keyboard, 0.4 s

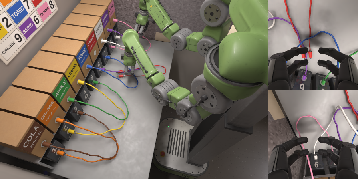R 14 719 955, -13 99 7, -45 0 -89, 24, tips 18 -20 131, 18 20 131, -18 20 131, -18 -20 131. L -62 770 670, -9 99 8, -1 8 -100, 25, tips 19 20 130, 18 -21 130, -18 -20 131, -18 20 131. Base. Camera 1721, -3 83 56, 100 4 0

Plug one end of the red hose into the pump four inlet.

L> d15 f44 w20 i1 q2 j1 x1
